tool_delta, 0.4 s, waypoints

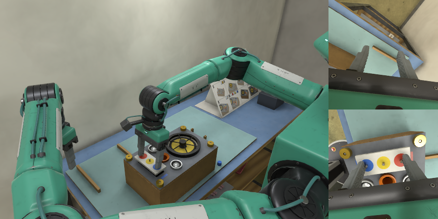R -48 548 606, -10 99 -11, -69 2 72, 76. L -295 494 531, 0 100 1, -92 0 39, 56. Base. Camera 716, 0 51 86, 100 0 0

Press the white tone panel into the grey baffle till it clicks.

R498499504500501500490 L500500500500500500500 B500500500
